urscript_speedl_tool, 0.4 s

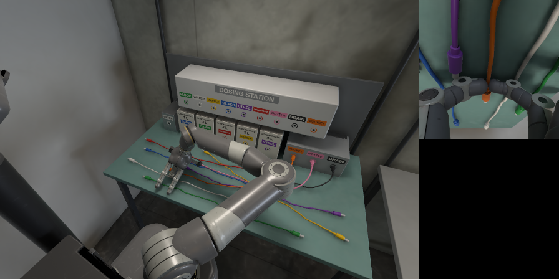R -194 822 723, -37 93 9, -34 -5 -94, 0, tips 0 -15 158, 30 125 157, 0 9 161, -30 125 157. Base. Camera 1648, -1 65 76, 100 2 0

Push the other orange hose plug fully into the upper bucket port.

speedl(in_tool([0.000, 0.000, 0.000, 0.00, 0.00, 0.00]), a=5)
rq_move(255)
set_thumb([0.000, 0.038, -0.025])
set_index([0.000, -0.028, 0.023])
set_middle([0.000, -0.055, -0.048])
set_ring([0.000, -0.026, 0.020])
set_base([0.000, 0.000, 0.000])
